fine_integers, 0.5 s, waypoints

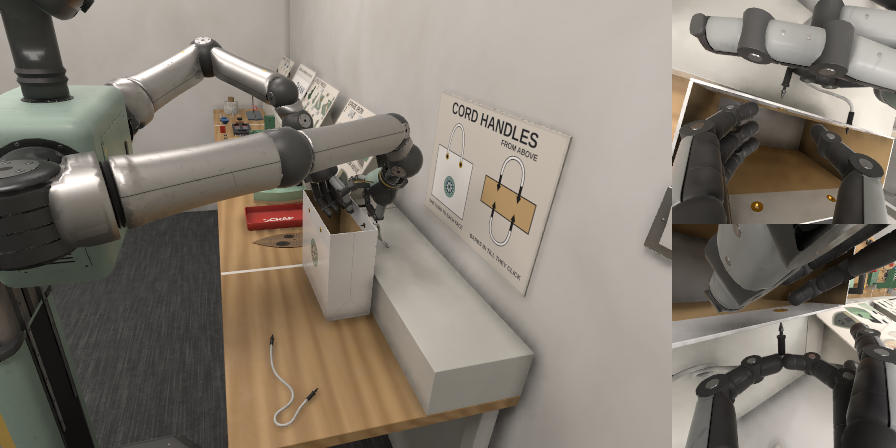R 672 195 208, -7 67 -74, -7 74 67, 0, tips 0 -10 130, 23 78 145, 0 5 132, -23 77 145. L 595 182 213, 43 -28 -86, 20 -90 39, 57, tips 0 39 146, 23 -36 147, 0 -36 147, -23 -36 147. Base. Camera 299 -759 659, 26 86 -45, 96 -27 4
67172,19502,20814,1457,-28874,-11158,0,0,-1003,12996,2303,7789,14529,0,547,13183,-2303,7708,14535,59546,18189,21347,27008,4005,5710,5667,0,3851,14551,2303,-3566,14654,0,-3586,14664,-2303,-3586,14664,0,0,0

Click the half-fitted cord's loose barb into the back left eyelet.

65173,19403,20936,1682,-28579,-10951,0,0,18,12356,2303,7749,14468,0,-970,12131,-2303,7717,14529,60357,18107,21443,26666,5050,5617,5678,0,3857,14574,2303,-3508,14663,0,-3609,14685,-2303,-3609,14685,-39,-29,1
